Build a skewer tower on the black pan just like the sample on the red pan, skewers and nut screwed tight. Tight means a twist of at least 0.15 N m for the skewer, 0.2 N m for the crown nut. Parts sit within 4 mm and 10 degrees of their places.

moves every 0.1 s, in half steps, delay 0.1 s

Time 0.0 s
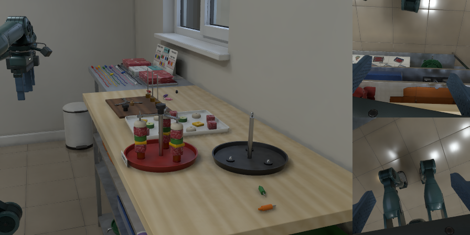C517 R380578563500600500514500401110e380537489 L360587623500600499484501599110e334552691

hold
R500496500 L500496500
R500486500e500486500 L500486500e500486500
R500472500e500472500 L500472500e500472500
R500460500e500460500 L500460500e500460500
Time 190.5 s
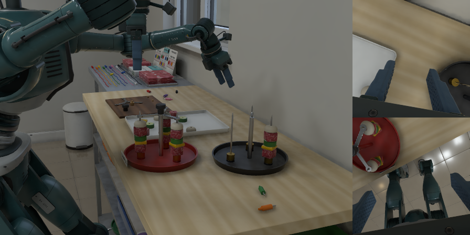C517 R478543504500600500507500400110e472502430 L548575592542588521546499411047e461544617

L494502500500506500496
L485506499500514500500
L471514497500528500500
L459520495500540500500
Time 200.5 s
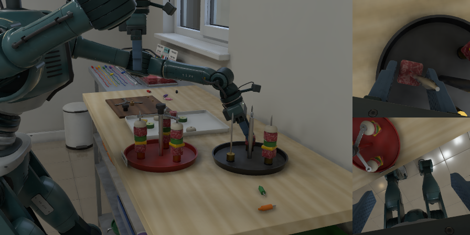C517 R478543504500600500507500400110e472502431 L565610555547588491482499402042e470556591

L487414501
L484400502
L480402507
L467422524501496503500
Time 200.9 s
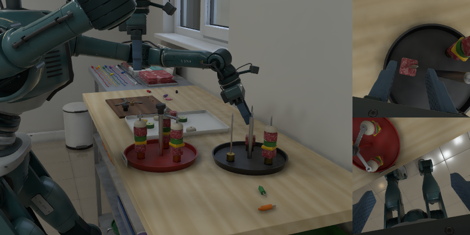C517 R478543504500600500507500400110e472502431 L562593555547588491482499402042e470550597

L453452544501492503506
L441488563500490500500
L433516573500488500500
L429528578499486502500
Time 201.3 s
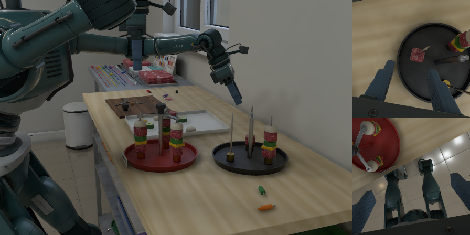C517 R478543504500600501507501400110e472502431 L551583566547588494488500401048e463547614

L430530576499486502500
L431530578499486502500
L431530578499488502500
L431530578500488500500
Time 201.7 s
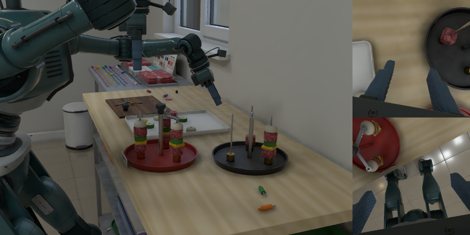C517 R478543504500600501507501400110e472502431 L538587580547588498497500400048e452550626

L429530578500486500500
L429528578501486503500
L432528577501486503500
L432528577500486500500e417480543
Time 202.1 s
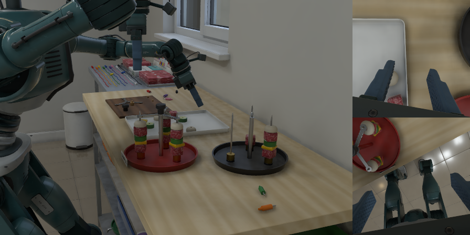C517 R478543504500600501507501400110e472502431 L523594597547588503507500400048e436550639

L429528578500486500500
L430528576499488502500
L433532575499488502500
L437538570500486500500
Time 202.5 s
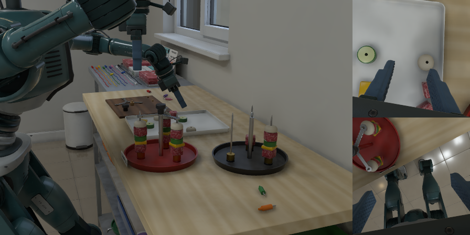C517 R478543504500600501507501400110e472502431 L508600614546588508517500401048e417546647

L444542562502486501500
L459538544500490500500
L477532527500494500500
L489518511
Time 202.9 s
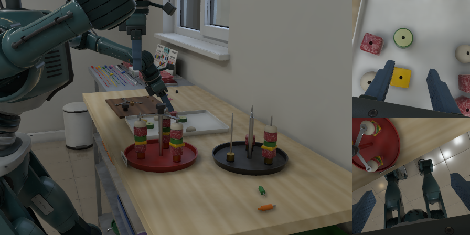C517 R478543504500600501507500400110e472502431 L496608627546588512526500403048e405541650

L497506503
hold
hold
L502512501
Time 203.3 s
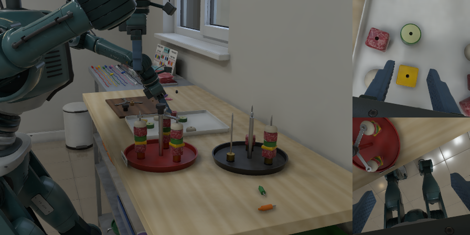C517 R478543504500600500507500400110e472502431 L495610628545588513527500404048e404541650

L502526501
L500538500499500502500
L498544499
L498538499
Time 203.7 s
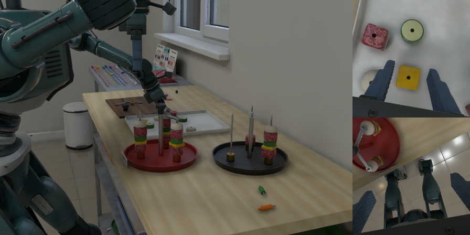C517 R478543504500600500507500400110e472502431 L495616628545589513527500404048e405542650

L500526500
L500512500
L500504500
hold
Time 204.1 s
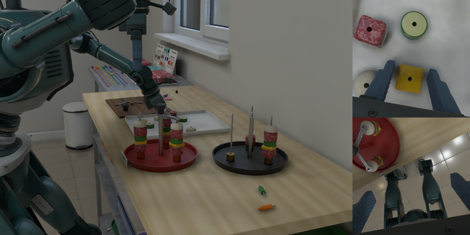C517 R478543504500600500507500400110e472502431 L495621628545589513527500404048e406544649

L500500500500500500483
hold
hold
hold
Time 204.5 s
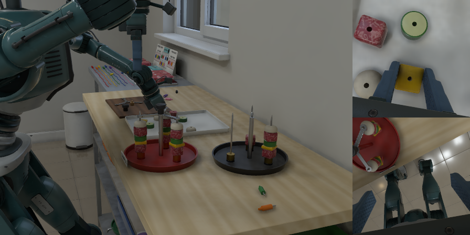C517 R478543504500600500507500400110e472502431 L495621628545589513527500404035e406544649

hold
hold
L500484500
L501466498
L507448494
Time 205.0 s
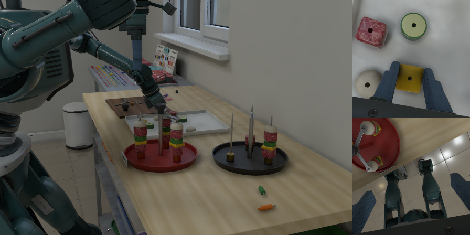C517 R478543504500600500507500400110e472502431 L495619628545589513527500404034e406544649

L516440487500502500500
L535444466500504500500
L557454442500508500500
L570460430500510500500e575522484
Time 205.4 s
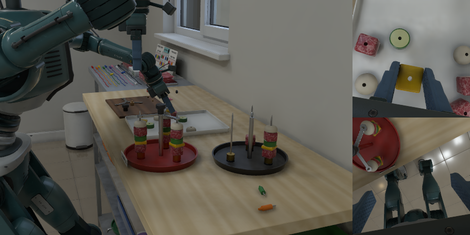C517 R478543504500600500507500400110e472502431 L500607623545588511525500403034e407543649

L572460429500510500500
L572460429501510498500
L570462429501510498500
L570462429500510500500
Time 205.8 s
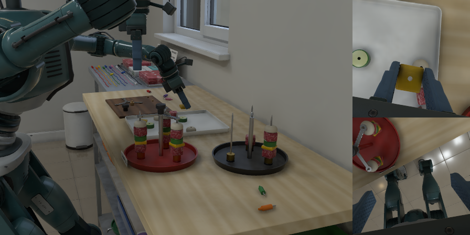C517 R478543504500600500507500400110e472502431 L515599608546588508517500402034e424548645

L570462429500510500500
L572462429501510498500
L572460429501510498500
L572460429501510498500
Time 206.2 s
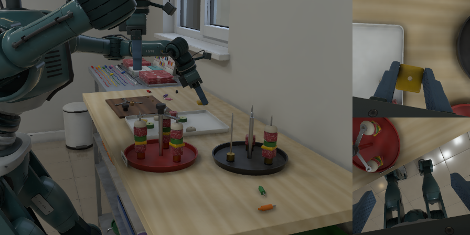C517 R478543504500600500507500400110e472502431 L531590592547588505510500400034e442550635

L570462429500510500500
L571466427498510499500
L571470427499510497500
L573474427501510498500
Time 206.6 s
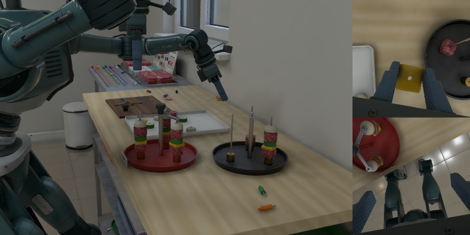C517 R478543504500600500507500400110e472502431 L548582574547588500501500400034e461547616

L569480432501510498500
L552488447
L535494466499504497500
L517496485
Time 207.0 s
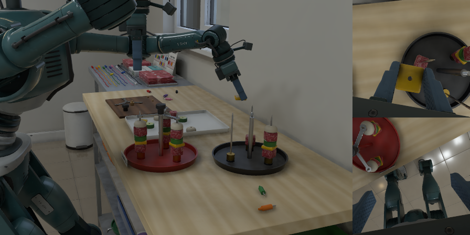C517 R478543504500600500507500400110e472502431 L559579563547588498497500400034e469544604

L504500495
hold
hold
hold
hold
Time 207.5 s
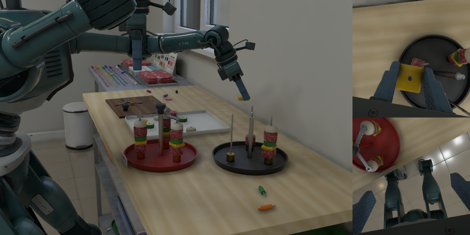C517 R478543504500600500507500400110e472502431 L560579562548588497496499400034e470543601

L510500491499500502500
L521502480
L529502468502500501500
L530504467
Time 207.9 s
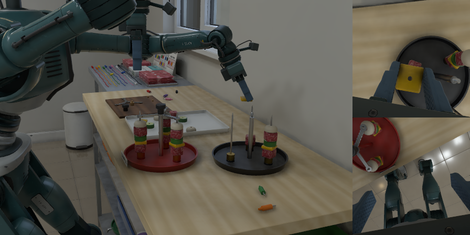C517 R478543504500600500507500400110e472502431 L563579559546589497496499400034e471543598

L520508476
L510516491500500500500
L503522499
L501528498
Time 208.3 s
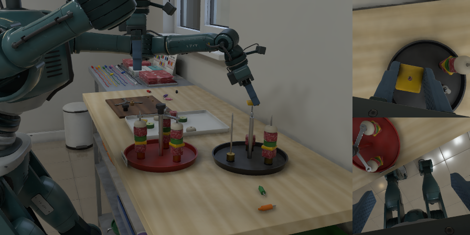C517 R478543504500600500507500400110e472502431 L567582555546589498496500400034e474542589

L501540498
L500554500
L500566500
L500570500
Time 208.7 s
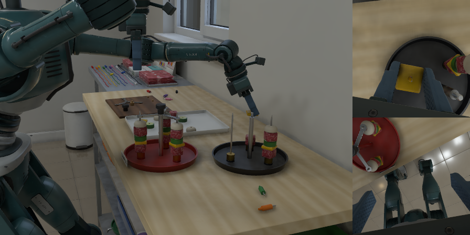C517 R478543504500600500507500400110e472502431 L567593555546589498496500400034e473547588

L500568500
L500560500
L500542500
L500528500
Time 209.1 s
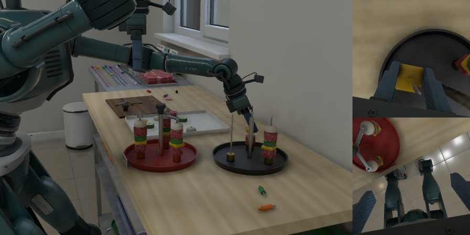C517 R478543504500600500507500400110e472502431 L567605555546589498496500400034e472552587

hold
hold
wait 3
L501500498
hold
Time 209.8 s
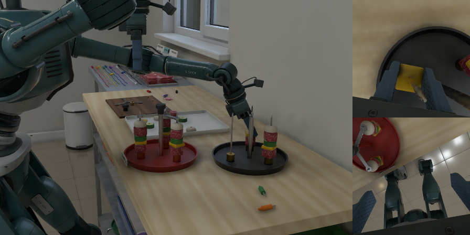C517 R478543504500600500507500400110e472502431 L567607555546589498496500400034e472554586

hold
hold
L500500500500500500512
hold
hold
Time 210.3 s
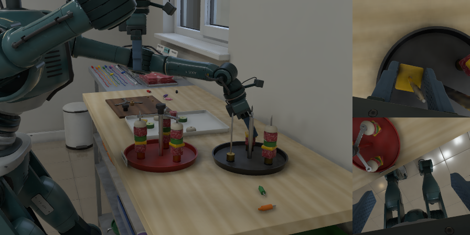C517 R478543504500600500507500400110e472502431 L567607555546589498496500400046e472554586

L500500500
L498492499
L496476500
L491448501
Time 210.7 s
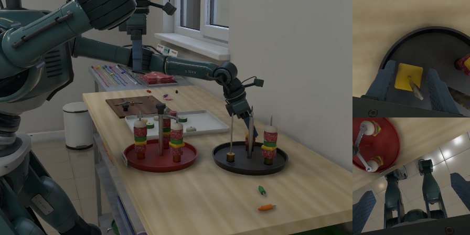C517 R478543504500600500507500400110e472502431 L566606555546589498496500400046e472553586

L485420501
L479402505
L475398510
L465426529500502500504
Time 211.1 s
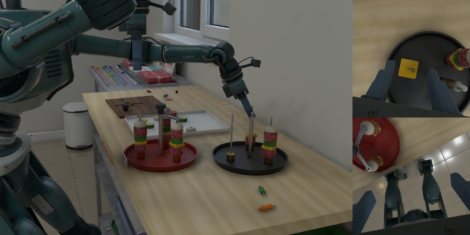C517 R478543504500600500507500400110e472502431 L563588555547588498496500400046e472548593

L453474561500504500500
L443514585499504502500
L441528591499504502500
L442530589499506502500
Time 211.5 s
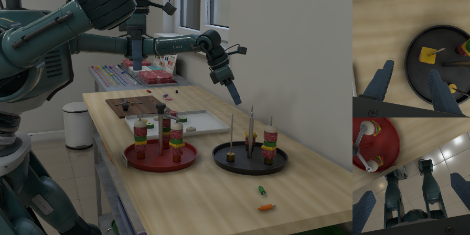C517 R478543504500600500507500400110e472502431 L552584569547588497493500400050e466546609

L442530589499506502500
L442532589500506500500
L442532589500504500500
L442530589499504502500
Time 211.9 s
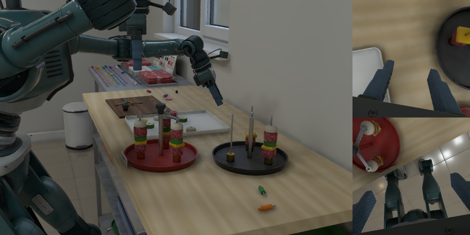C517 R478543504500600501507501400110e472502431 L540590588547588495489500401050e452550627

L444528590499506502500
L442528589
L442528589500504500500
L445530588500506500500
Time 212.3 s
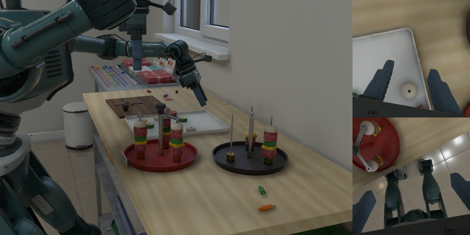C517 R478543504500600501507501400110e472502431 L528596607546588493486500401050e435550639

L445532588500506500500
L445536586500504500500
L448542579500504500500
L458544563500504500500
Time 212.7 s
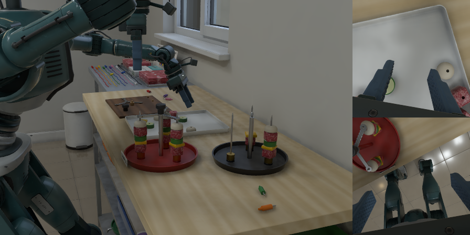C517 R478543504500600501507500400110e472502431 L516603626547588492482500402050e419547647

L473538543
L485524522499502502500
L495510509
hold
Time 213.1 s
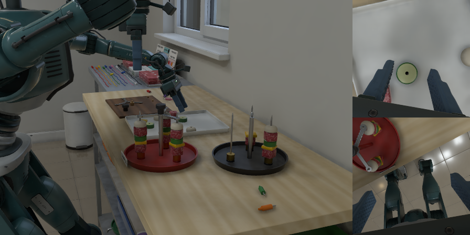C517 R478543504500600500507500400110e472502431 L511610634546588490480500402050e412546648

hold
L500512500
L500526500501500498500
L499540502
